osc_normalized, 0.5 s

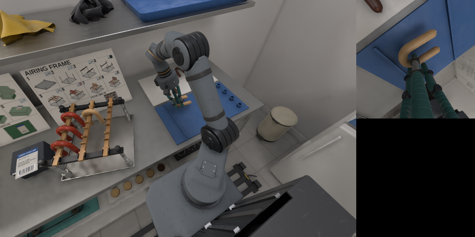R 472 -142 62, -27 -22 -94, 21 -96 16, 27. Base. Camera 4 132 669, 51 -30 -81, -50 -87 0

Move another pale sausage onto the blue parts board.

[-0.044, -0.031, -0.014, -0.002, -0.002, -0.593, 0.68, 0.000, 0.000, 0.000]
